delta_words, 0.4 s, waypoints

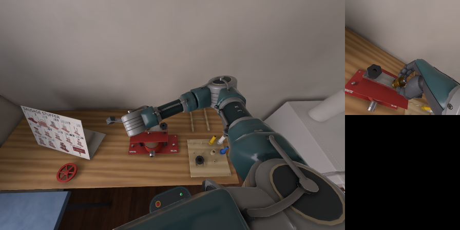R -134 553 315, -1 100 0, 8 0 100, 22, tips 13 26 124, 24 62 126, 6 63 126, -10 43 56, -22 42 51. Base. Camera 839, 0 83 56, 100 0 0

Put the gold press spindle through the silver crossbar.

R right 1 down 1 away 1 tipaway 1 cw 12 tipright 1 open 2t500498500i500501500m500501500r500500500l501500501 B500500500
